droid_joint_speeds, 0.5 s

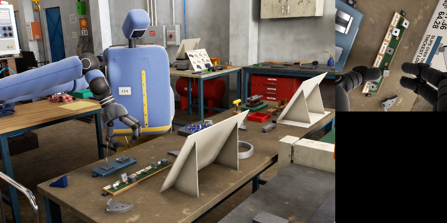R joints 90 39 -73 129 -80 1 113, 627 -8 1003, 17 40 -90, 35 83 44, 36, tips 0 -30 159, 15 28 160, -15 28 160. Torso joints 606. Base. Camera 1875 111 1460, -97 3 -25, 4 100 -4

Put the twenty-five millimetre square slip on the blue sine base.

[0.58, -0.21, -0.79, -0.24, 0.29, 0.25, -1.16, 0.76, 0.000, 0.000, 0.000, 0.000, 0.000, 0.000, 0.000, 0.000, 0.000, 0.000, 0.000, 0.000, 0.000]
